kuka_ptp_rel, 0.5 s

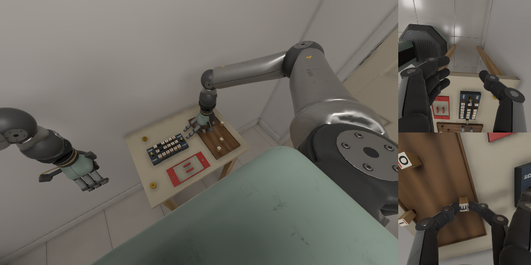R joints 85 53 -110 100 -64 -5 59, 494 -300 845, 1 5 -100, 23 97 5, 11, tips 0 -16 144, 23 97 134, 0 13 146, -23 99 132. L joints 103 40 -115 114 -71 2 -18, 471 199 949, 0 0 -100, 100 0 0, 52, tips 0 35 145, 23 -34 147, 0 -34 147, -23 -34 147. Torso joints 786. Base. Head -31 56. Camera 116 -38 1500, 48 -29 -83, -52 -85 0

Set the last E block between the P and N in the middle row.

R: PTP_REL {A1 4.01, A2 0.96, A3 2.20, A4 3.37, A5 -5.17, A6 2.22, A7 0.25}
R: GRIP(0.0)
R: SET_thumb({thumb_x 0.0, thumb_y 2.0, thumb_z -1.4})
R: SET_index({index_x 0.0, index_y -12.8, index_z 7.7})
R: SET_middle({middle_x 0.0, middle_y -1.7, middle_z -0.8})
R: SET_ring({ring_x 0.0, ring_y -9.1, ring_z 5.8})
L: PTP_REL {A1 -0.01, A2 0.02, A3 -0.01, A4 -0.04, A5 0.01, A6 0.01, A7 -0.05}
L: GRIP(51.5)
